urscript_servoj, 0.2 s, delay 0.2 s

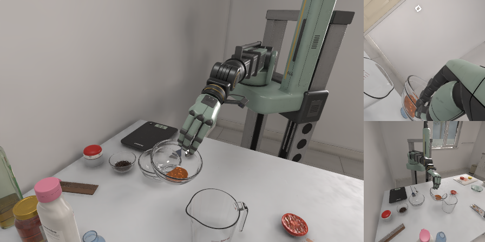R joints -44 93 88 86 -7 -30 -12, 600 523 203, 47 13 -87, 50 77 39, 0, tips 17 41 124, 21 55 126, 3 52 125, -12 55 121. Torso joints 553. Camera 780 931 499, -31 -84 -45, -94 33 4
servoj([-0.7722, 1.6202, 0.088, 0.086, -0.1237, -0.5309, -0.2030])
rq_move(255)
set_thumb([0.017, 0.041, 0.124])
set_index([0.021, 0.055, 0.126])
set_middle([0.003, 0.052, 0.125])
set_ring([-0.012, 0.055, 0.121])
set_torso([0.553])

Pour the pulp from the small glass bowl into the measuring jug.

servoj([-0.8041, 1.6173, 0.088, 0.086, -0.2582, -0.5375, -0.1502])
set_thumb([0.014, 0.074, 0.105])
set_index([0.019, 0.030, 0.112])
set_middle([0.005, 0.041, 0.119])
set_ring([-0.011, 0.049, 0.118])
